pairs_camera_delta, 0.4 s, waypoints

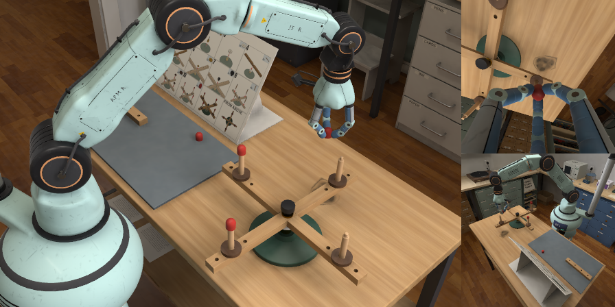R 230 -54 1300, 0 76 65, 85 -34 40, 16, tips 0 -16 145, 14 8 146, -14 7 146. Base. Camera 1039, -1 -76 -65

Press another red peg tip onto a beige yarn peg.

position x=+35 y=+32 z=-10 rotation rx=+0.1 ry=+4.0 rz=+3.3 grip=-14 thumb thumb_x=+0 thumb_y=+14 thumb_z=-7 index index_x=-19 index_y=-11 index_z=-12 middle middle_x=+18 middle_y=-10 middle_z=-10 | base forward=+0 left=+0 turn_left=+0.0
